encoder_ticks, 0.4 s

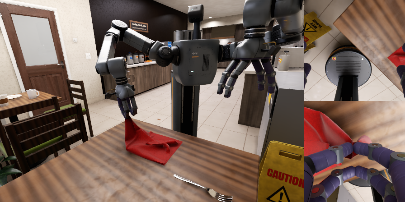R joints 34 130 -62 121 -61 62 -31, 330 -497 871, -4 12 -99, -93 -36 0, 0, tips 21 -10 174, 22 7 172, -22 7 172, -22 -6 172. L joints 105 17 -92 71 -77 97 -35, 614 -60 1043, 0 0 -100, 0 -100 0, 151, tips 22 88 176, 22 -88 176, -22 -88 176, -22 88 176. Torso joints 548. Camera 1090 -485 1194, -94 14 -32, 16 99 -4
2439,3528,1348,3419,1349,2757,1691,0,21,-10,174,22,7,172,-22,7,172,-22,-6,172,3247,2239,1003,2860,1174,3152,1651,151,22,88,176,22,-88,176,-22,-88,176,-22,88,176,548

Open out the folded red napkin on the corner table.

2447,3496,1349,3336,1339,2816,1459,0,22,13,160,22,-26,152,-22,-25,153,-22,25,153,3247,2239,1003,2858,1174,3153,1650,151,22,88,176,22,-88,176,-22,-88,176,-22,88,176,547
